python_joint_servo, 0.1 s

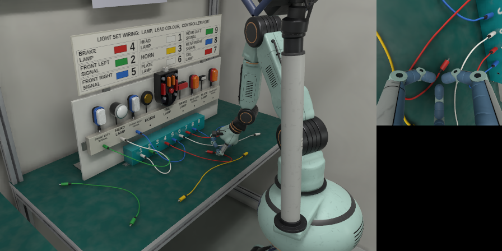R joints 29 26 141 -45 -30 72, 367 -144 32, 51 4 -86, 50 -82 26, 15, tips 0 -16 130, 11 7 129, -15 9 129. Torso joints 254. Base. Camera -292 937 774, 54 -71 -44, -79 -62 2
arm.servo_j([0.512, 0.454, 2.460, -0.780, -0.518, 1.265])
arm.gripper.move(0.015)
arm.move_thumb(0.000, -0.016, 0.130)
arm.move_index(0.011, 0.007, 0.129)
arm.move_middle(-0.015, 0.009, 0.129)
torso.move(0.254)
base.move(0.000, 0.000, 0.000)

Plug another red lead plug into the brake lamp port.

arm.servo_j([0.542, 0.452, 2.436, -0.907, -0.512, 1.317])
arm.gripper.move(0.025)
arm.move_thumb(0.000, -0.021, 0.132)
arm.move_index(0.018, 0.011, 0.132)
arm.move_middle(-0.018, 0.010, 0.132)
